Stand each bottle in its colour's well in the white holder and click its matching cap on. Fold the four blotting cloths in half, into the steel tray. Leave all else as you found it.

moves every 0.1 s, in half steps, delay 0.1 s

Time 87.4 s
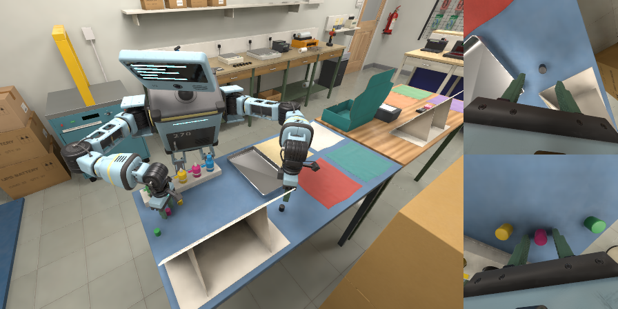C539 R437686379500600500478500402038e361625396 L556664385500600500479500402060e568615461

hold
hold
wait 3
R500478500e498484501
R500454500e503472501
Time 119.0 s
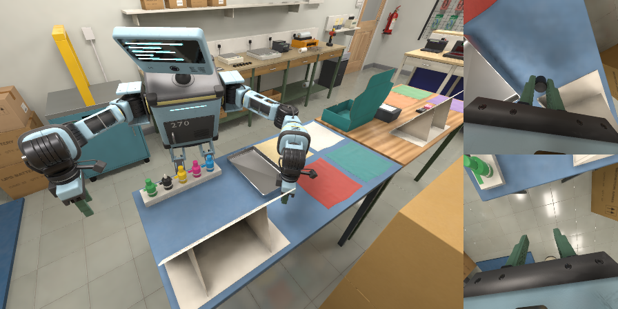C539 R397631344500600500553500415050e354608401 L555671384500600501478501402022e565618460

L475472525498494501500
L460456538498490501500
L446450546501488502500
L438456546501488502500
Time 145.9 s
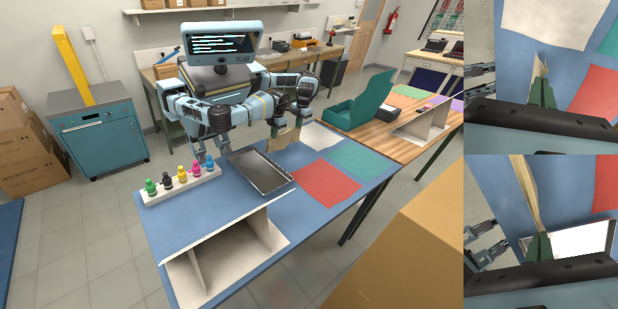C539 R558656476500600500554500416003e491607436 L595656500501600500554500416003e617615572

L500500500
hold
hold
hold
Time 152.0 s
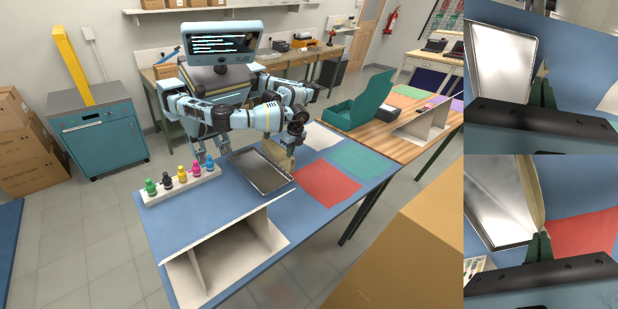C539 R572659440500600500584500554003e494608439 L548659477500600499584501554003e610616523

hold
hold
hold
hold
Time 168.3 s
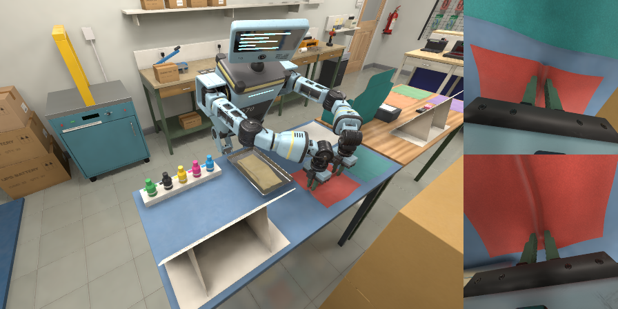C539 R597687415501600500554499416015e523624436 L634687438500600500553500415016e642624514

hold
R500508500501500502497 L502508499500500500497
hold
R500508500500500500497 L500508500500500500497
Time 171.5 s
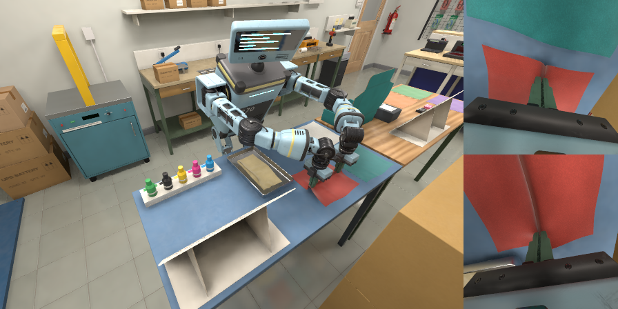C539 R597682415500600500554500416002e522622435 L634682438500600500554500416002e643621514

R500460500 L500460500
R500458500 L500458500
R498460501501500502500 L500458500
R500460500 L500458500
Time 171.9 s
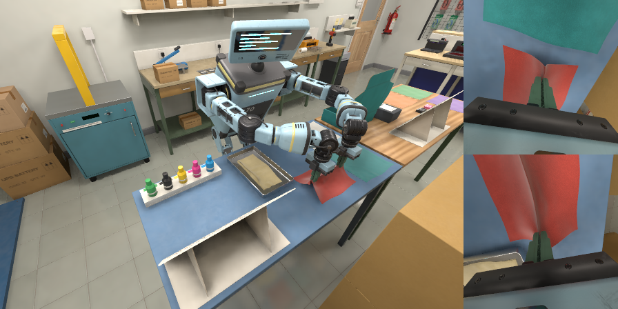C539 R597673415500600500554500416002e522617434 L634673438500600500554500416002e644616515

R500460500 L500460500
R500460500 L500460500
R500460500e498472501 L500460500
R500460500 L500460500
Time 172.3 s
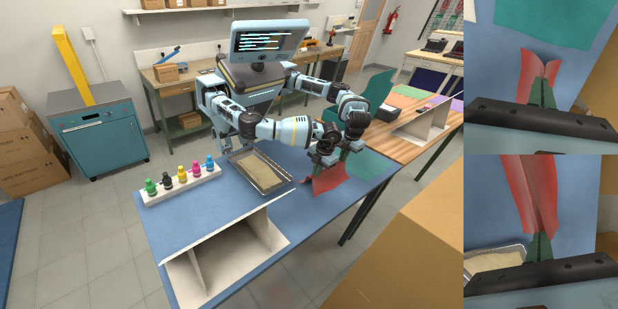C539 R597664415499600500554500416002e522613434 L634664438500600500554500416002e644612515

R500458500 L500460500
R500460500 L500460500
R500468500 L500468500
R500480500 L500478500
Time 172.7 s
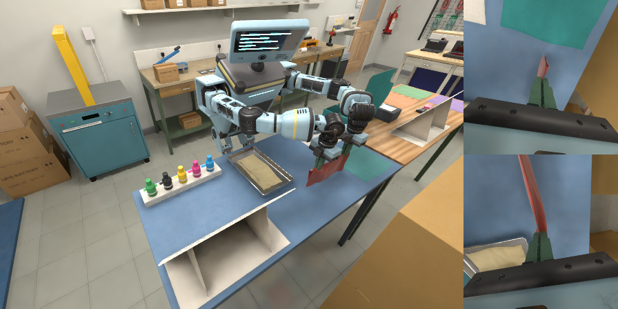C539 R597655414499600500554500416002e523607435 L634655438500600500554500416002e643608514

R500490500
hold
L500500500
hold
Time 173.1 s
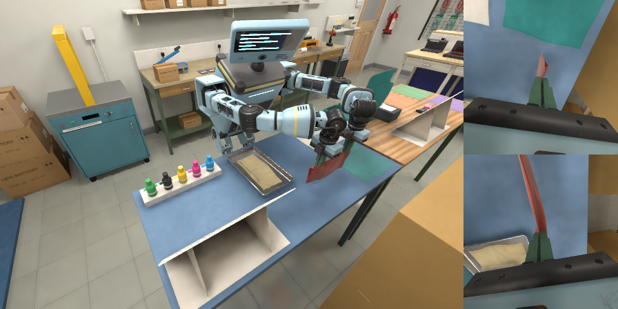C539 R597652415499600500554500416002e523606435 L634652438500600500554500416002e643606514

hold
hold
hold
hold
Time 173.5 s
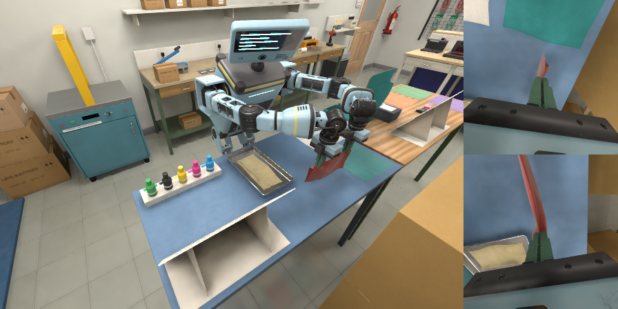C539 R597652415499600500554500416002e523606435 L634652438500600500554500416002e643606514

hold
hold
B499496500
B497491500
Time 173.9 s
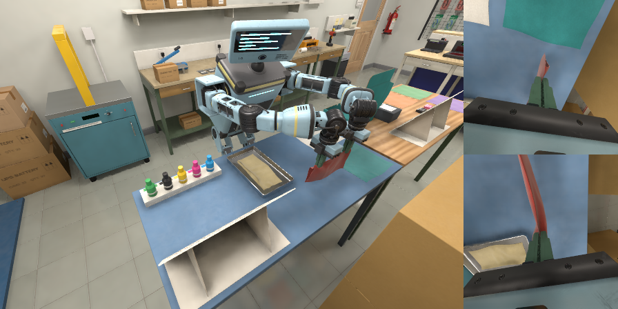C539 R597652415499600500554500416002e523606435 L634652438500600500554500416002e643606514

R497500499502500499500 B495485500
B493479500
B491474501
R497500499 B490471501
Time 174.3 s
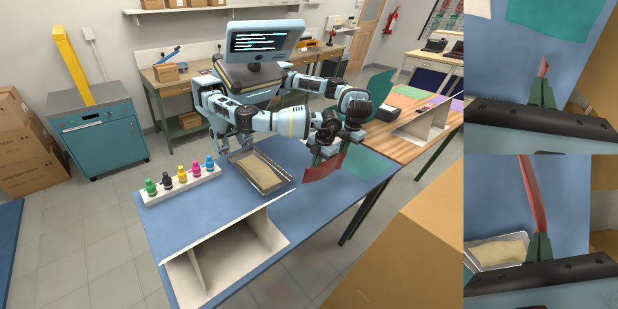C539 R591652413499600501554501416002e517606433 L628652436500600500554500416002e637606512

B489468500
B488466500
B488464501
B488464501
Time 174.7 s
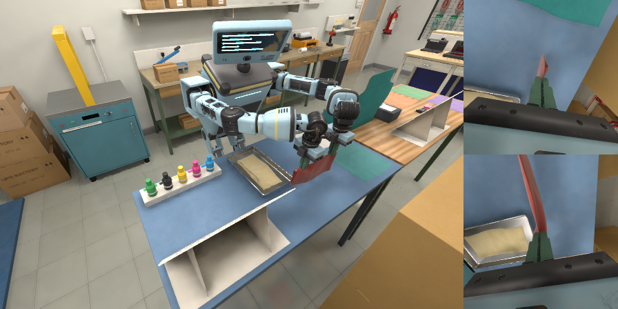C539 R577652410500600501554501416002e503606430 L614652433500600500554500416002e623606509

B489465500
B489467500
B490469500
B491473501
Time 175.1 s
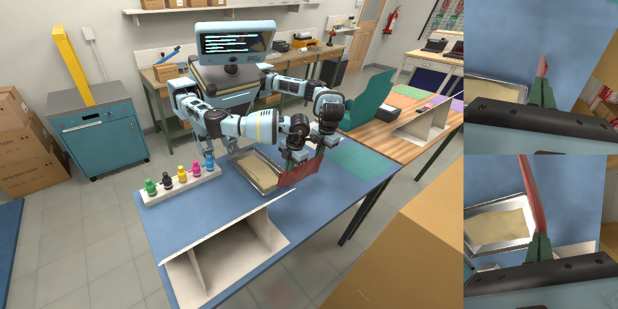C539 R561652406500600501554501416002e487606426 L598652429500600500554500416002e607606505

B492477501
B493482500
B495487500
B498492500
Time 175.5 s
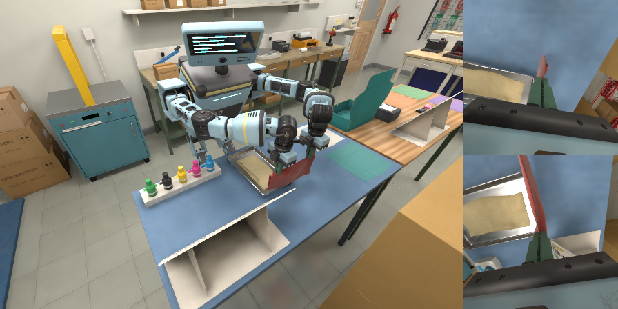C539 R551652403500600501554501416002e477606423 L588652427500600500554500416002e596606503

hold
hold
hold
hold
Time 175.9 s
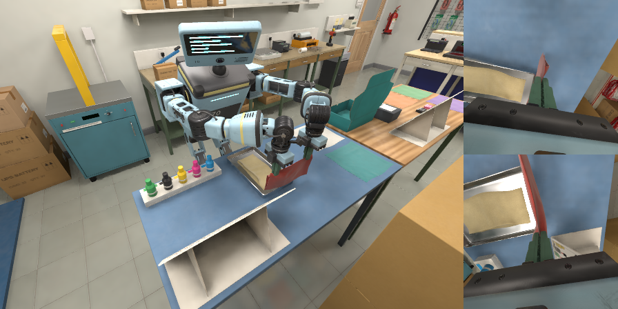C539 R549652403500600501554501416002e475606423 L586652426500600500554500416002e594606502

hold
hold
hold
hold
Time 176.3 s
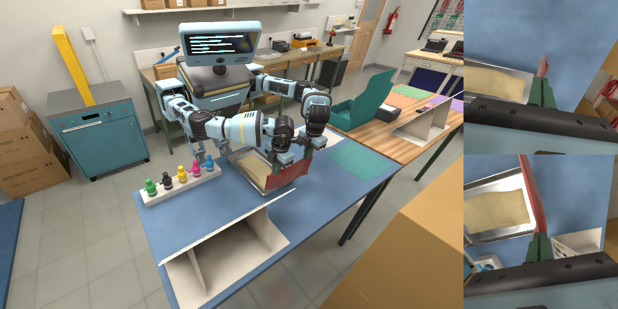C539 R549652403500600501554501416002e475606423 L586652426500600500554500416002e594606502

hold
hold
hold
hold
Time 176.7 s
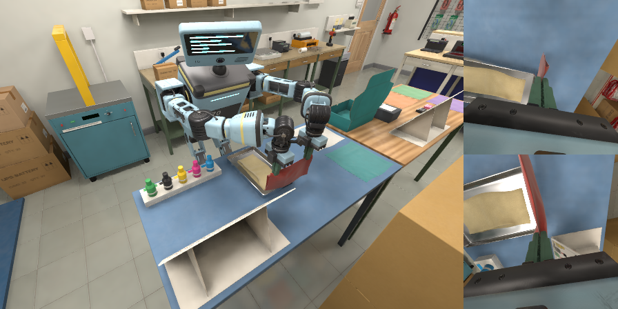C539 R549652403500600501554501416002e475606423 L586652426500600500554500416002e594606502

hold
hold
hold
hold
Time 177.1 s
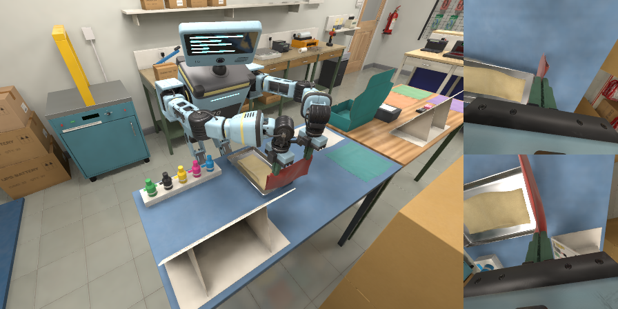C539 R549652403500600501554501416002e475606423 L586652426500600500554500416002e594606502

hold
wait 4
R502498504500494500500 L497498511500494500500
R504496507500488500500 L492496523500488500500
R508494510499482498500 L488494532500482500500
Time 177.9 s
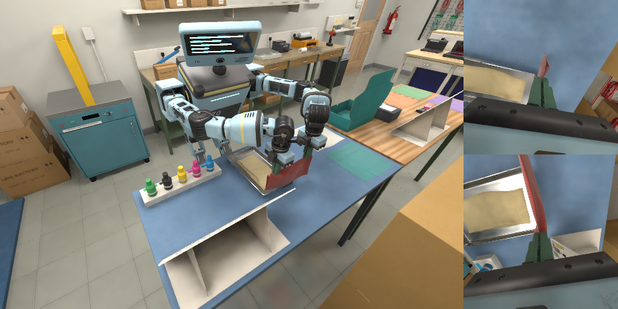C539 R549652403500600501557501418002e475606423 L585652428500600500557500418002e595606503

R509492511499478498500 L485494538501478502500
R509494511499476498500 L484496541501476502500
R509496513500476500500 L484498541500476500500
R510498515500476500500 L483498539500476500500
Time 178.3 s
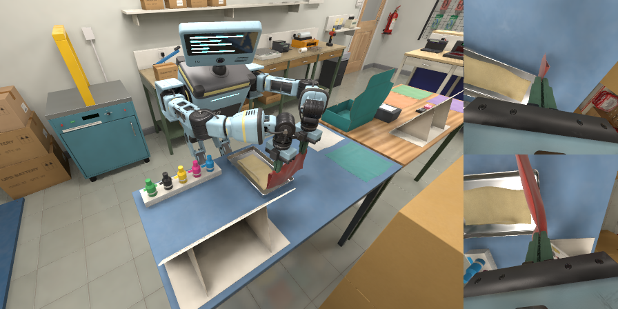C539 R551651406501600500570500428002e475605423 L582651436500600500570500428002e600606509

R510498515500476500500 L482498537502476499500
R510498515501476497500 L481498536502474499500
R510498515501476497500 L481498536502476499500
R510498515501476497500 L481498536500476500500
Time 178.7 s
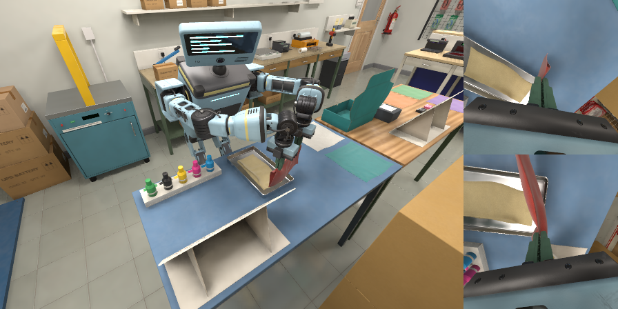C539 R553650409501600501581499442002e477606425 L578650444501600500582499442002e604606515

R512498518502474499500 L481498536500476500500
R512500518500474500500 L481498536502476499500
R514500517499476498500 L480500534502476499500
R515500519501476497500 L479500532502476499500
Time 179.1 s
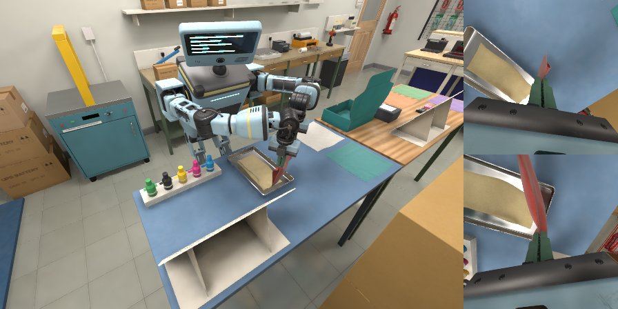C539 R556650413502600501591499459002e479606426 L574650452502600501591498458002e607606520

R513498520501476497500 L477500533502476499500
R513500520501476497500e503494505 L479500532501476497500
R514500522501476497500 L480500529501476497500
R514500522501476497500 L478500530501476497500
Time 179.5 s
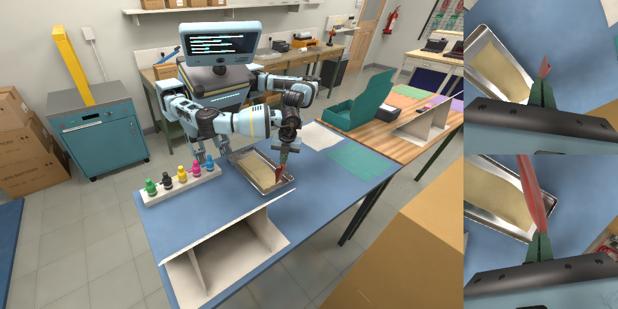C539 R559650417503600502597497476002e481605427 L569650459504600502597497475002e608606523

R515500524501476497500 L478500530501476497500
R514502525501476497500 L479500528501476497500e500488504
R514502525500476496500 L478500526503476496500
R515500526502476495500 L478502526501476497500
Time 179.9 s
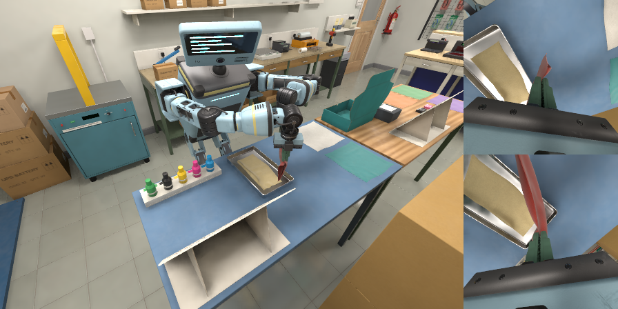C539 R562650422505600503600495494002e483605429 L565650465506600503600494494002e609605524

R515502526502476495500 L478502526501476497500
R515500528500476496500 L480500525501476497500
R515502528500476496500 L477502524503476496500
R514502529500476496500 L477502524503476496500
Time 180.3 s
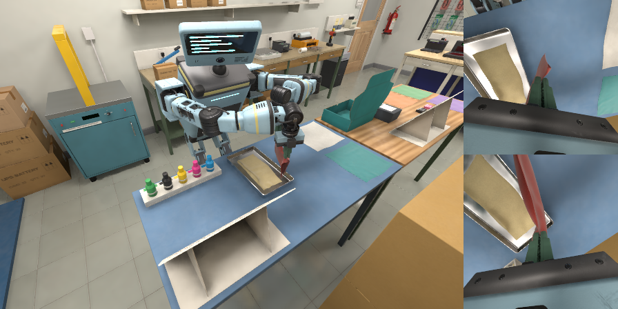C539 R565650428508600505599492512002e484606430 L560650471508600504599492512002e609604524

R513502532500476496500 L477502524500476496500
R514502533502476495500 L479502523500476496500
R515504531502476495500 L479504521502476495500
R514508525500476496500 L480508513502476495500
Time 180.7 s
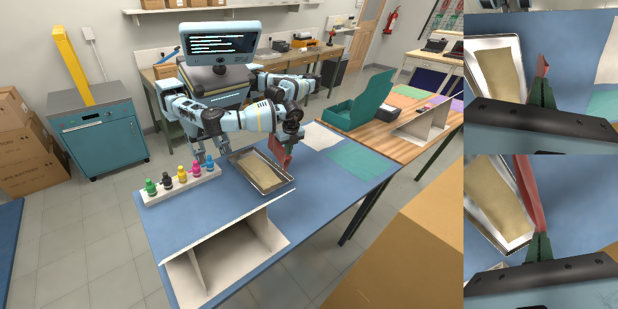C539 R568651435511599507595488530002e485607431 L555651476510599506595488530002e608603523

R513512520499476494500 L481512506500476496500
R513520516501478493500 L480520502499476494500
R512526514501478493500 L480526497499478494500
R509524509500482496500 L484524495500482496500
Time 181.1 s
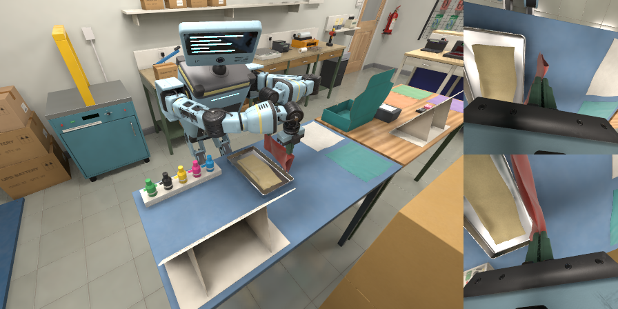C539 R571654439513599509587484546002e487610432 L551654478513599508587484546002e606603519

R507518505498488496500 L491518496501488497500
R504510503499494498500 L496510497499494498500
R500504500
hold
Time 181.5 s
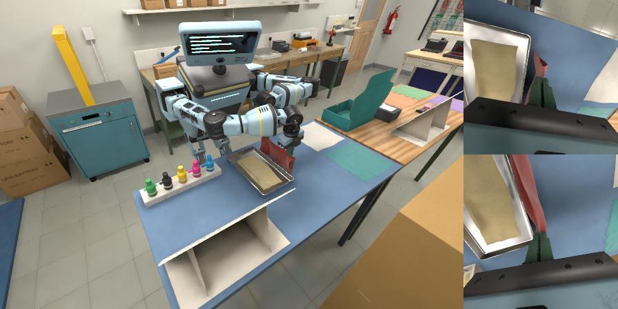C539 R573657440515598509583483553002e487612433 L549657477515599509583483553002e605605516

hold
hold
hold
hold
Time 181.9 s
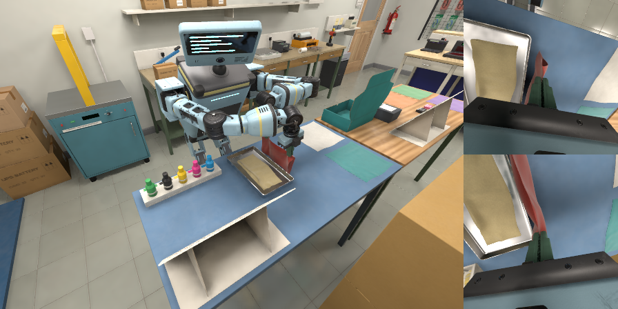C539 R572657440515598509583483553002e487612433 L549657477515599509583483553002e605605516

hold
hold
hold
hold
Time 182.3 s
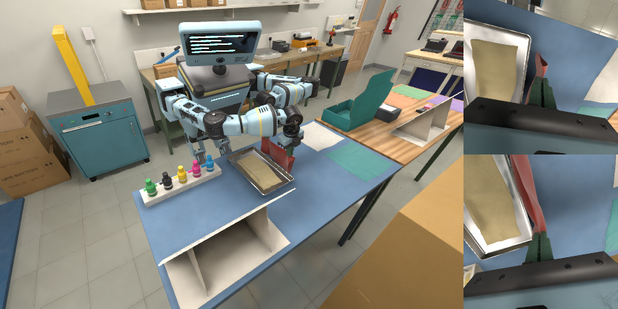C539 R572657440515598509583483553002e487612433 L549657477515599509583483553002e605605516

hold
hold
hold
hold
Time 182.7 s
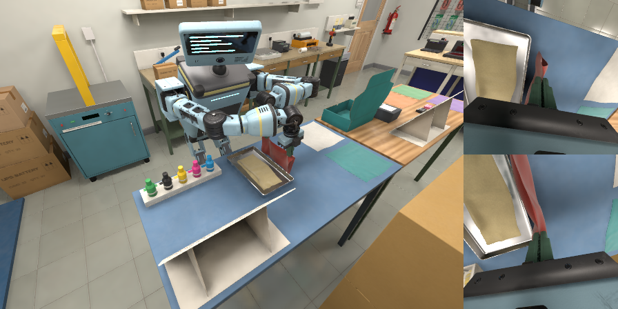C539 R572657440515598509583483553002e487612433 L549657477515599509583483553002e605605516

R491502496 L491502496502500499500
R482504492502500499500e479500479 L483504489
R472508483503500496500e466504468 L472508483503500496500e476494465
R468510479504500495500 L468510479502500495500e471492459
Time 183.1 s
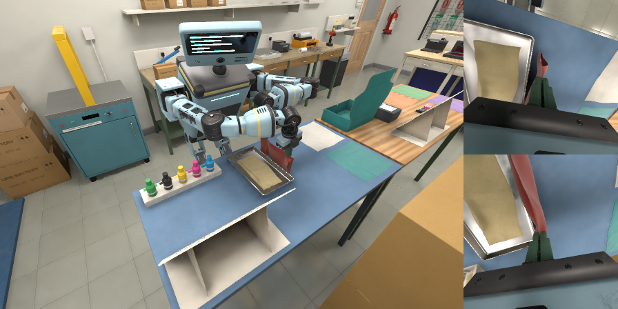C539 R570658439516598510583482552002e485612431 L547658475515598510583482553002e603605514

R465512478504500495500 L465510478502500495500e465484458
R466514480503498496500 L466512480503500496500e465476462
R467514482503498496500 L469514481503500496500e467482466
R469518481504500495500 L469516481503500496500
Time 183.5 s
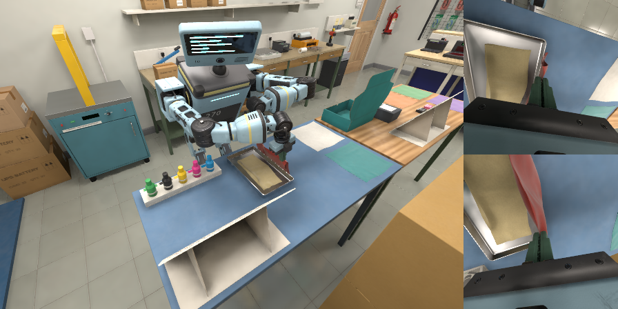C539 R563661434519597512582478553002e476615423 L539661471519597512582477552002e596602505

R471516480504500495500 L469518481504500495500
R471518480505500493500 L471518480505500493500
R470520482505500493500 L471520481504500491500
R472522483507500492500 L471522481504500491500
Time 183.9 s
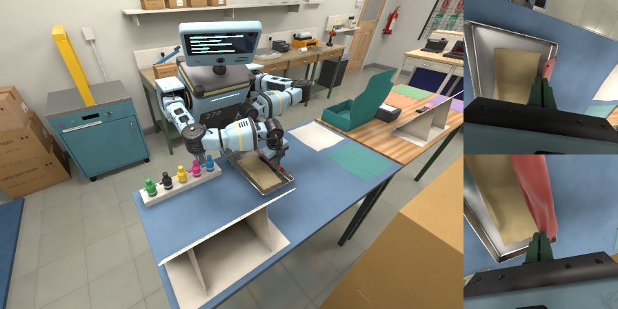C539 R556665430524596515581472552002e467619418 L533665467524596515581472551002e588602497

R472524483506500490500 L472524483505500493500
R472526483504500491500 L474524482505500493500
R472524483505500493500 L474524482504500491500e454498471
R473524485505500493500 L474526482504500491500e451484473
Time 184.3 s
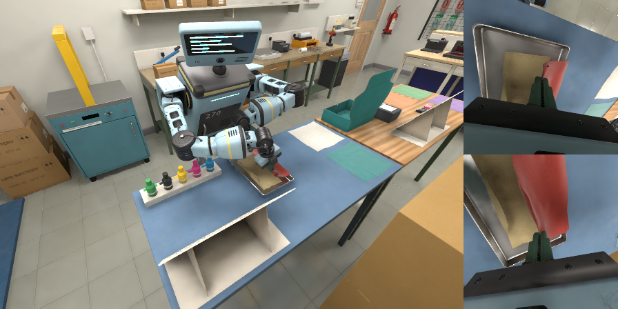C539 R550670426530594519579465550002e457625414 L527670463530594519579465550002e579605490

R475526484505500493500 L474526482505500493500e451494474
R475528484505500493500 L475526484505500493500
R475528484505500493500 L475528484503500494500
R475528484505500493500e461516496 L475528484503500494500
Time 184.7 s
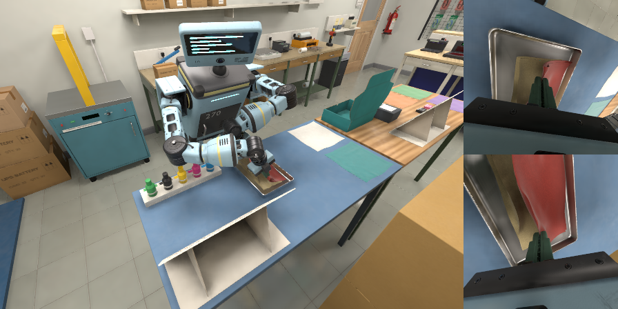C539 R544676423535591522577459549002e449630413 L521676459535591522577458549002e568604484

R476530486505500493500 L476528486503500494500
R476528486503500494500 L478528485502500495500
R483524489 L483524489503500496500
R489516492 L489516492
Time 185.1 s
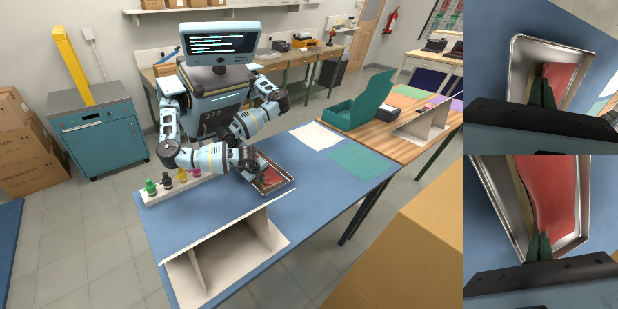C539 R539682420539588525575453547002e441634412 L516682456539589525575454548002e559609480

R494508497500500500500
R497504499
L500500500
hold
hold
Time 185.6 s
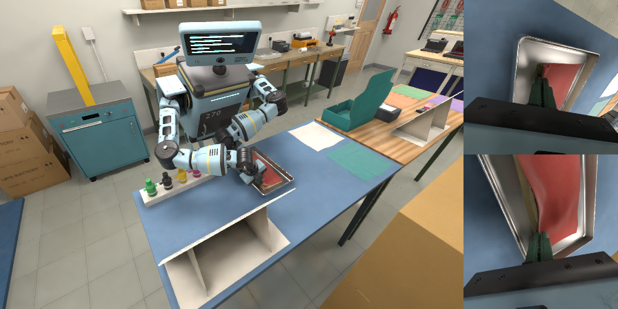C539 R538683419539588525574453548002e439635412 L515683455539588525575453547002e557610479

hold
R500500500500500500516 L498500501500500500517
hold
L500500500
hold
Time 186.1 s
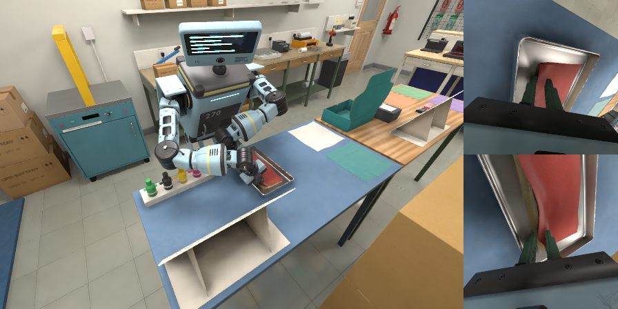C539 R538683419539588525575453548018e439635412 L515683455539588525575453547019e557610479

hold
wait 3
R493486495 L493486495
R485470490 L485470490
R485458490497500504500 L484460491497500504500
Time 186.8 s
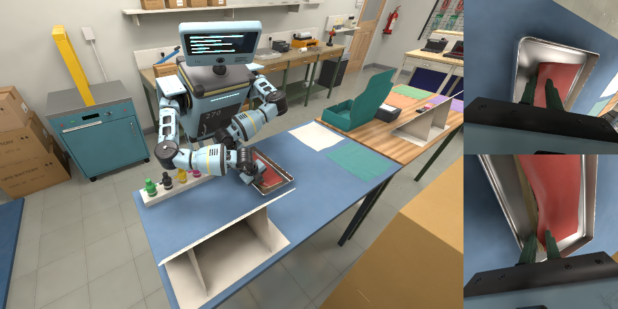C539 R538682419539588525575453548018e438635412 L515682455539588525575453547019e556610479

R490456494495500507500 L490456494495500507500
R500456500493500513500 L500458500493500513500
R509462504491500516500 L507462505491500516500
R514466508487500518500 L513464507487500518500
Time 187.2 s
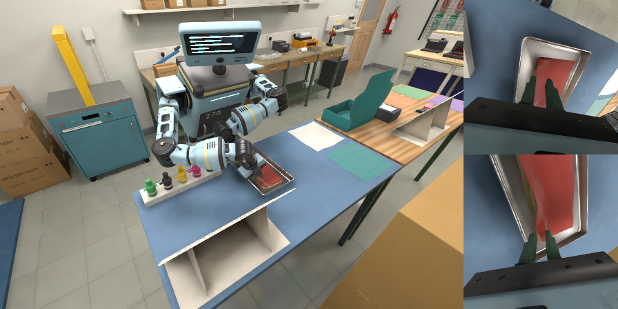C539 R535673417535591522577459549018e439629411 L512673454535591522577459549019e558605480

R515466510487500518500e549456502 L514466508487500518500
R515468510488500520500 L515468510489500517500
R514468508490500519500 L515470510489500517500
R516470509489500517500 L515470510489500517500
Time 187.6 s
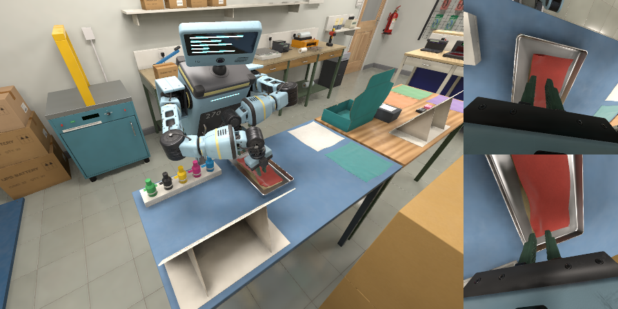C539 R539666419521597514582475552018e449621411 L515666456522597513582474552019e570601485

R517470511487500518500 L517472511488500520500
R518472513487500518500 L520472512488500520500
R520474512489500517500 L520474512489500517500
R516480509492500514500 L515480510492500514500
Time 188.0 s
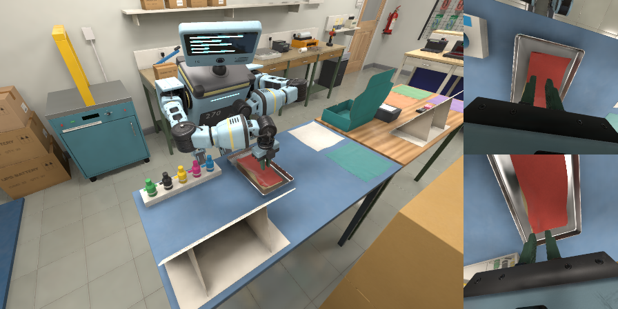C539 R542659421508600505584491553018e460613415 L519659458507600504584491553019e582599493

R511486508494500510500 L511488508496500509500
L505494502497500504500
R501498502
L500500500
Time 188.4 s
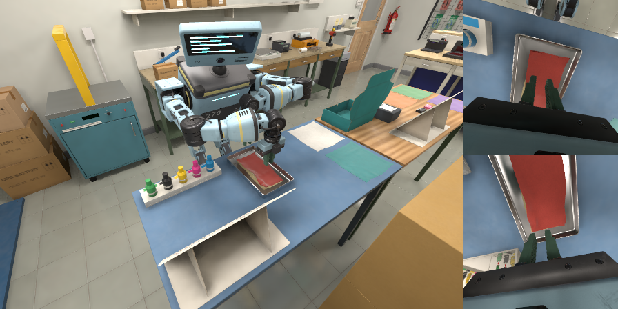C539 R545656423500600500584500553018e467610418 L522656460500600500585500553019e589600498

hold
R501500502500500500516 L502500504500500500515
R502500504500506500500 L511500512500506500500
R504500507498514501500 L523500521500514500500
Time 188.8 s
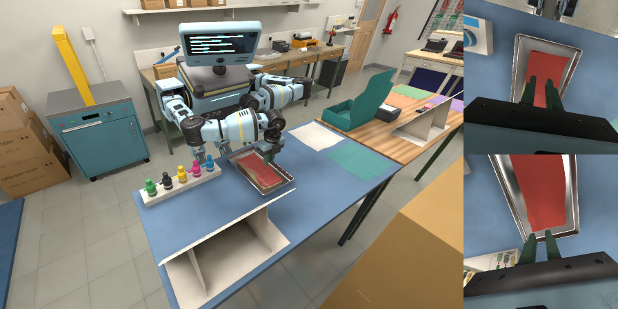C539 R545656423500600500585500553025e467610418 L522656460500600500585500553024e589599498

R507500512498524501500 L536500533501524502500
R507500517500530500500 L546500541501530502500
R508502518500532500500 L549502544502532499500
R507502521500532500500e507494505 L551502543502532499500
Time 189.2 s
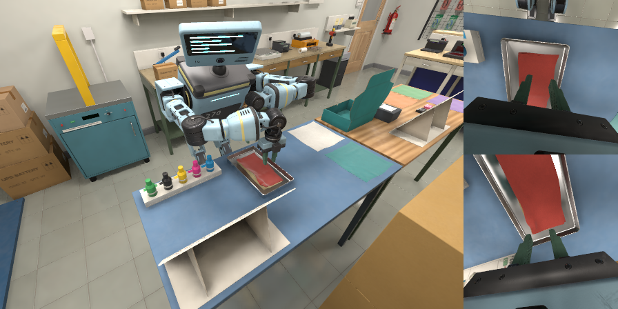C539 R546656426500600500592500539034e469610419 L529656466499600500592501539034e596601505

R505500522500532500500 L552500540500532500500
R505498522500530500500 L553498537500532500500
R505500525501530502500 L553500534502530499500
R504500528500532500500 L552500533502530499500
